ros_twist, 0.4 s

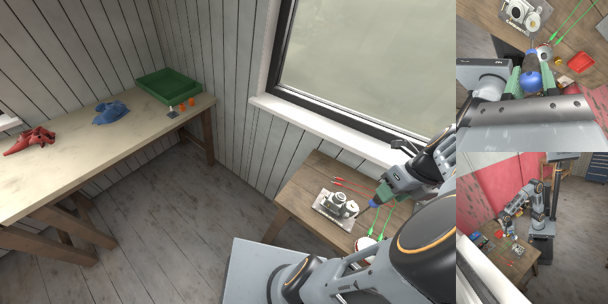R 323 -209 1047, -1 0 -100, 22 -97 0, 31. Base. Head 12 49. Camera 15 182 1476, 64 14 -75, 21 -98 0

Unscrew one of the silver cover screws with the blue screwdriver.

twist: {linear: {x: 0.022, y: 0.031, z: -0.001}, angular: {x: -0.01, y: 0.00, z: -0.33}}
gripper: {position: 0.022}
cmd_vel: {linear: {x: 0.000, y: 0.000}, angular: {z: 0.000}}
head: {pan: 0.00, tilt: 0.00}
